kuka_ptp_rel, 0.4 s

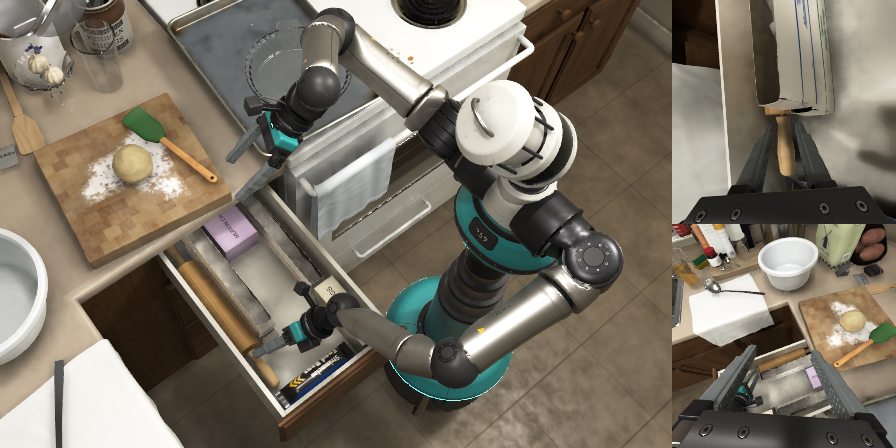R joints 141 73 -102 117 84 -93 -112, 415 -319 472, 66 -16 -74, -40 -90 -15, 80. L joints 73 0 -114 76 -156 48 17, 501 -155 51, 65 -33 -69, -73 0 -69, 33. Torso joints 208. Camera 744 295 1585, -32 -34 -88, -78 63 4

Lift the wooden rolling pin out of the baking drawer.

L: PTP_REL {A1 -0.80, A2 -0.78, A3 -0.19, A4 -3.18, A5 0.24, A6 -2.07, A7 -0.86}
